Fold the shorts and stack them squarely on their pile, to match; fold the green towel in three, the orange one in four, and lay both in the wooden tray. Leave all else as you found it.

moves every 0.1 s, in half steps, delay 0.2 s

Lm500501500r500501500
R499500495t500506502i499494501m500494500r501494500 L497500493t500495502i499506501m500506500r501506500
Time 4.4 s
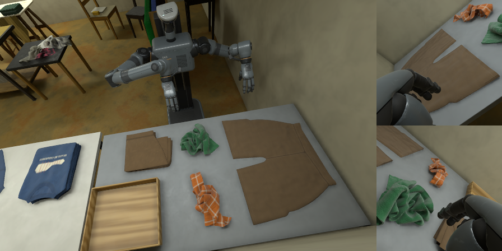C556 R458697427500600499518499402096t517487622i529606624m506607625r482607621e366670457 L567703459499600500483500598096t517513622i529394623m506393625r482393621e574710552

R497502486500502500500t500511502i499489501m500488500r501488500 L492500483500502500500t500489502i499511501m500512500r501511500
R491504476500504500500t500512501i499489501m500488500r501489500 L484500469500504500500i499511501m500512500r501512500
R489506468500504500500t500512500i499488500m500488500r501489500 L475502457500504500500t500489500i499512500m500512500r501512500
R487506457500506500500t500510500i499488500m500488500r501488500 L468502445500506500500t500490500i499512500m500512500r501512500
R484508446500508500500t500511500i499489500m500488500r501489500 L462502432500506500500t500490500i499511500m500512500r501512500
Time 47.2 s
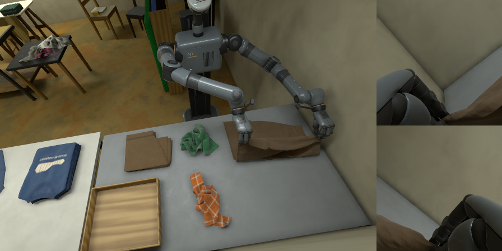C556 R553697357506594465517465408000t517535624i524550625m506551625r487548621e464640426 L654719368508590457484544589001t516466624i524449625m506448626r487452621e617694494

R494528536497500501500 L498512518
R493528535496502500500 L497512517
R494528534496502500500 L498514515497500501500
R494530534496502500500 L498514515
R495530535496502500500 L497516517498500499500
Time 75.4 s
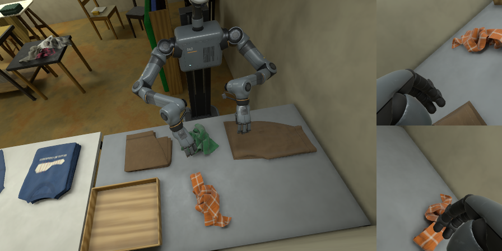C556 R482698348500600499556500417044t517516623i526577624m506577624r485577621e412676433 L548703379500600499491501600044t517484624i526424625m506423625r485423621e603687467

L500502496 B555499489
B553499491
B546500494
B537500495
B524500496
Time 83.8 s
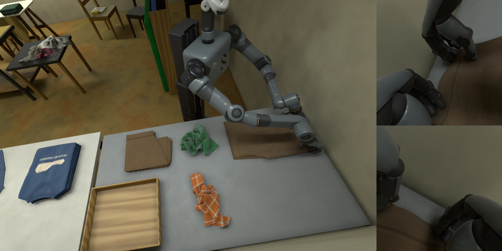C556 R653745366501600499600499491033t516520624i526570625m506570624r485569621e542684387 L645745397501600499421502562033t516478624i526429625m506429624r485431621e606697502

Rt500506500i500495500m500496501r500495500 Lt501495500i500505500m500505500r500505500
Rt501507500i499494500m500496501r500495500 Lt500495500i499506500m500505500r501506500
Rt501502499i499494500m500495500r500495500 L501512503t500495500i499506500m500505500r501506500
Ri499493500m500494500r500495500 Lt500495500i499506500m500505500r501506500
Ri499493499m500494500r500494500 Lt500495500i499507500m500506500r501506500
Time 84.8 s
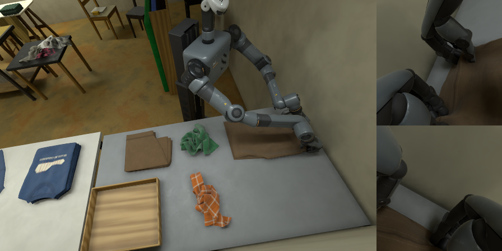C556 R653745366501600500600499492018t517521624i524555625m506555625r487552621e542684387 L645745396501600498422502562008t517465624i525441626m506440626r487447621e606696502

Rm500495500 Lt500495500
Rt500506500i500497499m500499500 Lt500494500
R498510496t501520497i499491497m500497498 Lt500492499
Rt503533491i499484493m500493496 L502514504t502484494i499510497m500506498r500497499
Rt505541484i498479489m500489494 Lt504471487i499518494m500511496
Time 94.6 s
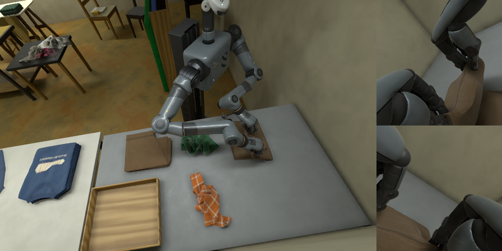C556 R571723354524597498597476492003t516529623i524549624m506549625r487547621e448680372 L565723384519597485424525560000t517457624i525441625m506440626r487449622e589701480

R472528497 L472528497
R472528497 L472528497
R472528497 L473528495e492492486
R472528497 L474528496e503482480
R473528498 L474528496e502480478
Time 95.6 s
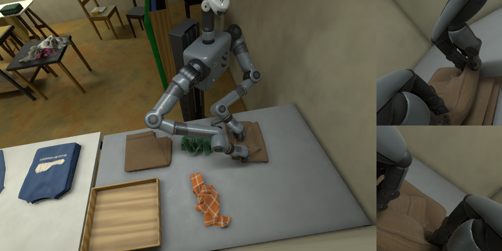C556 R557737352524597498597476492003t516529623i524549624m506550625r487548622e438677379 L551738382519597485424525560000t517457624i525441625m506440626r487449622e583699473

hold
hold
Rm500487493 L500500500
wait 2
R497498501 L497498501e501494494
R495494501 L497494501e504488490
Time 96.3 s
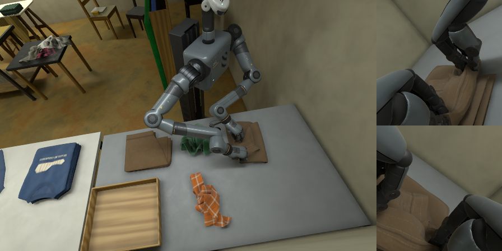C556 R555740352524597498597476492003t516529623i524549624m506550626r487548622e437677379 L549741382519597485424524560000t517457624i525441625m506440626r487449622e583697471

R492490502 L496490500e505484489
R490488501 L493490500e503484488
R487488499 L491488499500498500500e501484487
R483488501500502500500 L490490501e499486486
R481492500 L488494500e498486487
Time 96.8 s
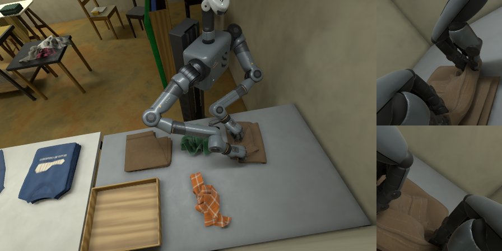C556 R553738352524597498597476492003t516529623i524549624m506550626r487548622e436675380 L547739382519597485424524560000t517457624i525441625m506440626r487449622e584694469

R481496500 L486498501e497486489
R481500500 L486498501e496486488
R478502501 L486500501e496488488
R478504501 L486502501e496488488
R483504501 L487502502e497488489
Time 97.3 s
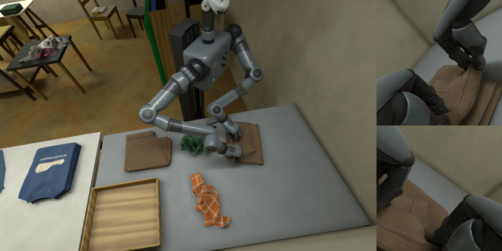C556 R548737352524597498597476491003t516529623i524549624m506550626r487548622e432670382 L544738382519597485423524559000t517457624i525441625m506440626r487449622e584690465

R488504500 L490502501
R493502500 L493504500
R496502500 L497502501
hold
hold
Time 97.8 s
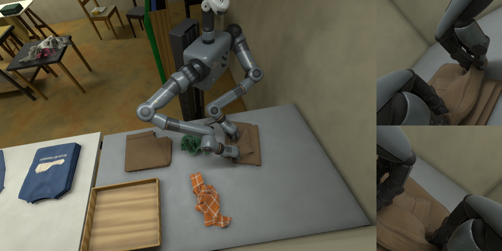C556 R544738352524597498597476491003t516529623i524549624m506550626r487548622e430667383 L541739382519597485423524559000t517457624i525441625m506440626r487449622e582688463

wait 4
Rt505534486i499482491m500490494r500502500 Lt505469484i498519492m500512495r500498500
R500498500t503519494i500498498m500503498r499508500 Lt502489494i500507496m500503497r499492500
Rt501499499i502516500m500517499r498517500 Lt500513499i501492499m500492498r498482500
Rt501491500i502520500m500520499r498518500 Lt500521500i501487500m500488499r499485500
Rt500487501i502520499m500518499r499512500 Lt500523500i501486500m500488500r499492499
Ri501511500m500509500r499509499 Lt500513500i501493500m500494500r499494499
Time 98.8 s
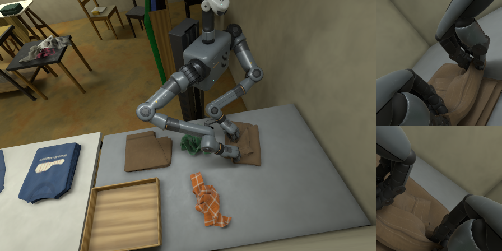C556 R544738352524597498597476491007t516532623i524555625m506557625r487556622e430667383 L541739382519597485423524559004t517459623i525440624m506438624r486440622e582688463

Rt500497500i500503500m500502500 Lt500504500m500499500
Li500501500
Rt500501500
L500498500t500499500
R499498502
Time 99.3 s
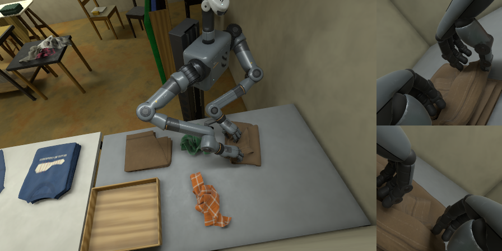C556 R544738352524597498597476491035t517521623i526572625m506572624r485572621e430667383 L541739382519597485423524559035t517479623i526428624m506428624r485428621e582688463

L499498502
R500498500 L499498502
hold
L502498501
R502498501
R502496501 L500498500
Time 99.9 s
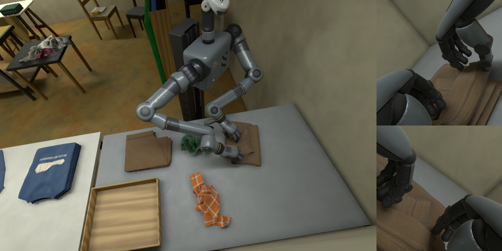C556 R544737352524597498597476491035t517521623i526572625m506572624r485572621e430666383 L541738382519597485423524559034t517479623i526428624m506428624r485428621e582688463

L500498500
hold
hold
R503490499 L503490499501500503500e507490497
R503478499501500503500 L504478500502500504500e515478495
R505468499502500508500 L508468502505500508500e521468492
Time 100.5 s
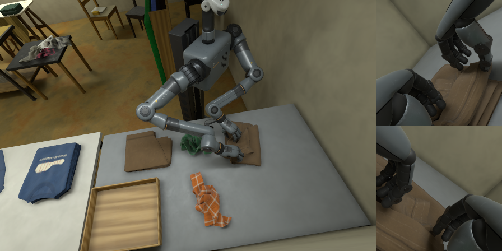C556 R544737352524597498597476492035t517521623i526572625m506572624r485572621e430666383 L541738382519597485423524559034t517479623i526428624m506428624r485428621e582688463

R509460496502500513500 L511460505506500509500e527462493
R510454495502502513500 L516454505508502510500e534456498
R507454493502504513500 L521452508508504510500e535468507
R505456489501506510500 L527456514508506510500e538482518
R505458489501508510500 L531460519506506509500e539488524
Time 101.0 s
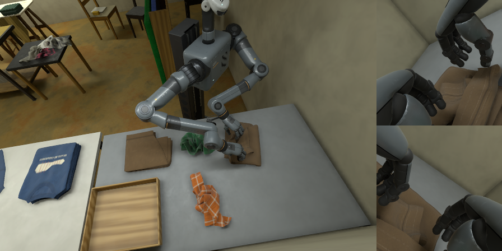C556 R546728352516599499598484491035t517521623i526572625m506572624r485572621e432661380 L543729383513599490422516561034t517479623i526428624m506428624r485428621e589679461

R504462486502510508500 L535462524506506506500e542486528
R504466482502510508500 L540464527506508506500e548470529
R502470478502510508500 L544466532506508506500e555460536
R502474478500510507500 L546470535506506506500e552466541
R501482479500510507500 L545478534506506506500
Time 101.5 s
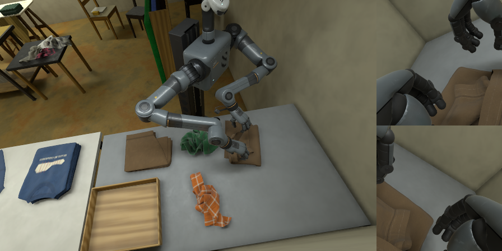C556 R546718349508600499598492484035t517521623i526572625m506572624r485572621e434657377 L551719388506600495425508565034t517479623i526428624m506428624r485428621e600674468

R500488481500508507500 L538486530504506505500
R500492484500506504500 L529490522
R500496488501504503500 L520494517503502502500
L511498509
hold
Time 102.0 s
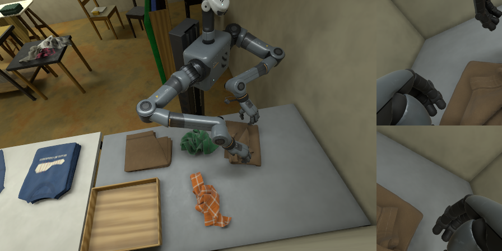C556 R546713343501600500597499475035t517521623i526572625m506572624r485572621e437654374 L563713397500600499429501570034t517479623i526428624m506428624r485428621e611669479

hold
R500498500
R500490500e500486500 L500490500e500486500
R500474500e500470500 L500474500e500470500
R499458502e500456500 L499458502e500458500
R499450502e500454500 L499450502e500454500
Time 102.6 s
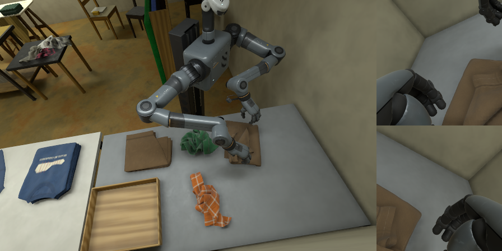C556 R546712342501600500597499474035t517521623i526572625m506572624r485572621e437652374 L564712398500600500429500571034t517479623i526428624m506428624r485428621e612668481

R499446502e500454500 L500446500e500452500
R500448500e500456500 L502450501e500454500
R500460500e501456498 L502458501e500456500
R500474500e504460498 L500474500e500464500
hold
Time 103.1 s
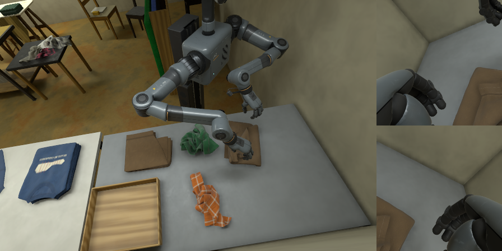C556 R546699342501600500597499474035t517521623i526572625m506572624r485572621e437640374 L564700398500600500429500571034t517479623i526428624m506428624r485428621e612655481

hold
L500500500
hold
hold
R510504504499498502500t500496500i500504500m500504500r500505500 L506504501500496500500t500505500i500495500m500495500r500495500
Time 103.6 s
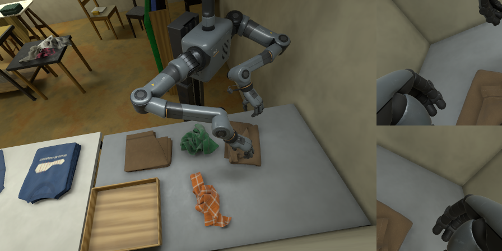C556 R546695342501600500597499474035t517521623i526572625m506572624r485572621e437635374 L564695398500600500429500571034t517479623i526428624m506428624r485428621e612651481

R522510506t500492500i501508500m500508500r499508500 L512510503500494500500t500508500i501492500m500492500r499492500
R533518508501496503500 L520516503501490503500
R539522510501496503500 L525520501502486504500
R537522509501496503500i500501500e553450471 L525522501502486504500
R533522508501496503500e541488476 L521524504501486503500
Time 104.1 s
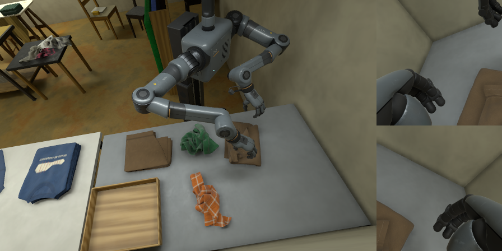C556 R550697343499600500597501476048t517515623i526579625m506579624r485579621e442631371 L566697399499600500426499567047t517485623i526421624m506421624r485421621e613652482

R531522507501496503500e524538480 L518524504502486501500
R533530511501494503500e519580481 L521526504502486501500
R541538513501494503500e530596481 L527534502502482504500
R547544515501492505500 L529544502501478505500
R547548515501492505500 L528548503502476504500
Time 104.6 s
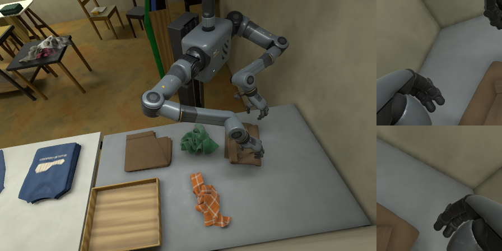C556 R558703345496600501598504479050t517514623i527580625m506580624r484580621e451633364 L572703399496600502418496558050t517486623i527420624m506420624r484420621e613656484

R542548512500492504500 L526548504502478504500
R536548510500492504500 L521548504502478504500
R530550509501492505500 L518550504502478504500
R526550507501492505500 L517552503502478504500
R522552506500494504500 L517554503501480505500e491520499
